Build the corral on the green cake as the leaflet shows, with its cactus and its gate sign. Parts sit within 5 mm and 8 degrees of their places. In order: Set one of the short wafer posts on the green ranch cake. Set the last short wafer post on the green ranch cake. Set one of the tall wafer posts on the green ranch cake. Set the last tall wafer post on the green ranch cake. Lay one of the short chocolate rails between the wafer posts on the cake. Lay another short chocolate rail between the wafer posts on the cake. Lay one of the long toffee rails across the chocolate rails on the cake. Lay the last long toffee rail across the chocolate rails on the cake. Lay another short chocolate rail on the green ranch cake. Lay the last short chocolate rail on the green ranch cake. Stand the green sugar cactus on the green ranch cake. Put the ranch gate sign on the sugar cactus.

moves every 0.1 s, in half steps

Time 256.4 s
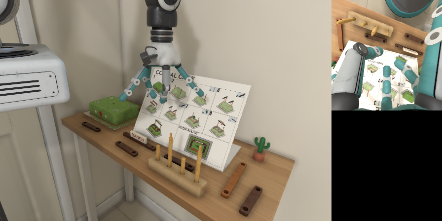C523 R496551387500600499474501597034t500475647i611464631m515520647r485520647l389464631e443404357

R492626491502502499500
R491624489
R496612491
R500594493
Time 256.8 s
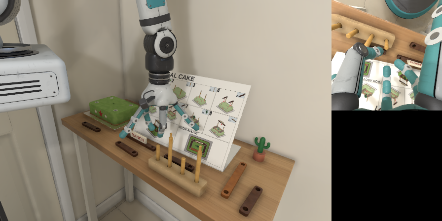C523 R495577385500600500475500597034t500475647i611464631m515520647r485520647l389464631e464417368

R501566494500498500500
R501542494
R501518497502500499500
R499504498
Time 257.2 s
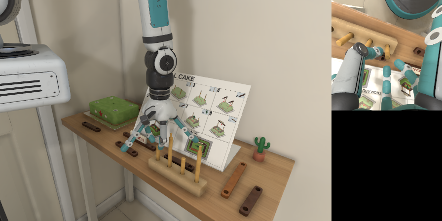C523 R496586385500600500474500597034t500475647i611464631m515520647r485520647l389464631e473424372

hold
hold
R499508496t500502500i502500498m499498500r501498500l498499498
R498518494t500505500m497496500r503496500
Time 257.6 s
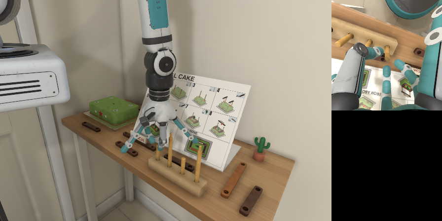C523 R495587385500600500474500597032t500476647i610464632m514519647r486519647l389464631e474425372

R499522496t500505500m497496500r503496500
R499520498t500505500i503499497m497495500r503495500l498500498
R498514497t500505500m497495500r503495500
R499508498t500505500m497495500r503495500
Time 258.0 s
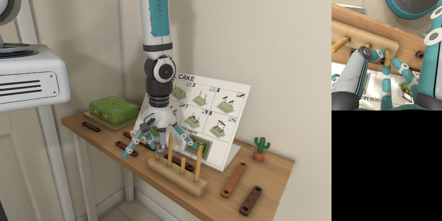C523 R495591384500600500474500597019t500483647i610465632m511514647r489514647l390464632e477429374

Rt500505500m496495500r504495500
Rt500505500m496495500r504495500
Rt500505500m496495499r504495499
Rt500502500
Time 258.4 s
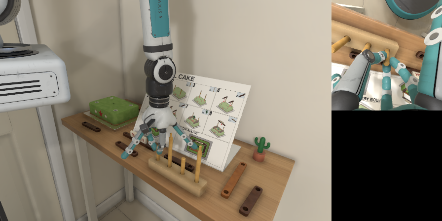C523 R495591384500600500474500597009t500487647i610465632m508510648r492510648l390464632e477429374

Rt500504497i502499498m497497497r503497497l498499498
Rt500506495i499500501m496495496r504495496l501500501
R499496498i496501503l504501503
R499490498t500506497i495502504l505502504
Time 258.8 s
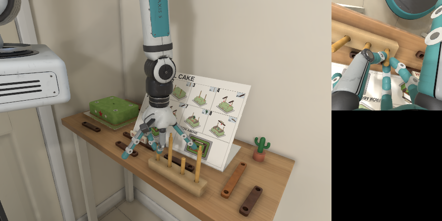C523 R495591385500600500474500597008t500488646i607465634m507509647r493509647l393465635e477429374

R498482497i495501504m497496497l505502504
R498478497i494502505l506502504
R499474498l506502504
R499472498i498501501l505502503
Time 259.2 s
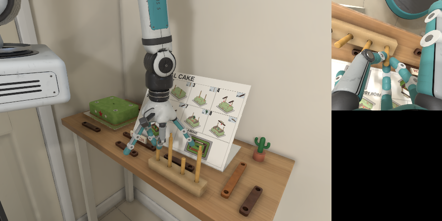C523 R495586385500600500474500597008t500488646i601467639m507509647r493509647l400468639e474425373

R493470504l505502503
R486472514l505501503
R472476533l505501503
R458480552
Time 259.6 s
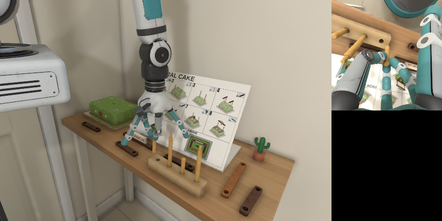C523 R491581390500600500474500597008t500488646i597469642m507509647r493509647l405469643e468421373

R441482570500502500500
R431482584
R424482591501502502500
R422482592501502502500
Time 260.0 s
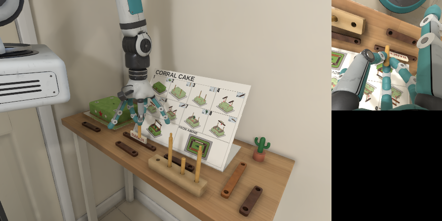C523 R476577409500600500476500597008t500488646i597469642m507509647r493509647l406469643e456418383

R423482594
R423482594501502502500
R422482595
R422482595501502502500
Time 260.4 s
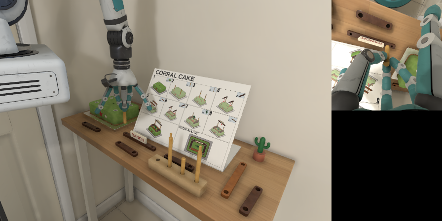C523 R459573430500600499477501597008t500488646i597469642m507509647r493509647l406469643e443418391

R422482595
R422484595503502501500
R423486597503504501500
R423488597
